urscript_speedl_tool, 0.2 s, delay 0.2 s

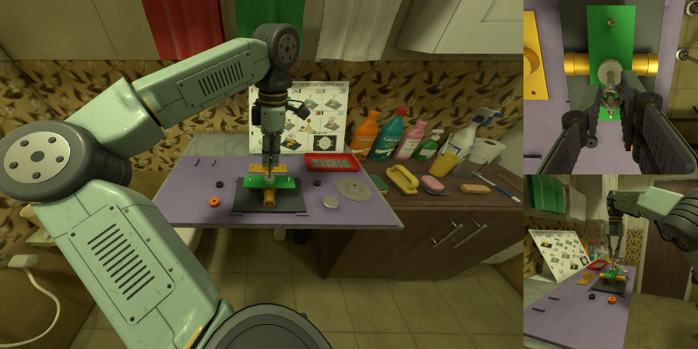R 24 275 398, 0 100 0, -1 0 -100, 17. Base. Camera 440, 0 65 76, 100 0 0

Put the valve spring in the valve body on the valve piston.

speedl(in_tool([0.001, 0.000, 0.098, 0.00, 0.00, 0.00]), a=5)
rq_move(226)
set_base([0.000, 0.000, 0.00])
